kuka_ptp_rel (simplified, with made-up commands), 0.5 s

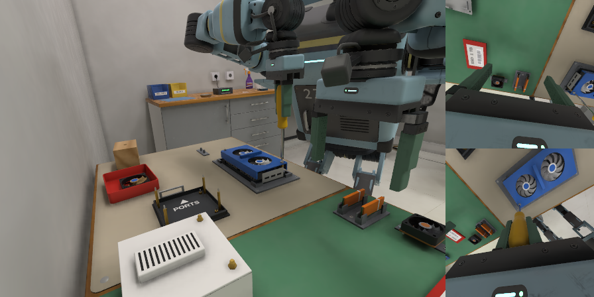R joints 137 18 -94 107 107 -86 128, 420 -19 181, -2 2 -100, -64 -76 0, 27. L joints 119 32 -82 86 -91 97 -146, 571 173 137, 0 0 -100, -35 -94 0, 110. Torso joints 375. Base. Camera 912 239 274, -69 -65 -32, -67 74 -6

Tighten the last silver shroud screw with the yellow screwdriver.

R: PTP_REL {A1 -4.69, A2 -0.76, A3 4.87, A4 -0.81, A5 -3.08, A6 -5.71, A7 -60.05}
R: GRIP(0.0)
L: PTP_REL {A1 -0.14, A2 -0.02, A3 -0.06, A4 -0.05, A5 -0.06, A6 -0.09, A7 -0.04}
SET_torso({t1 0.9})
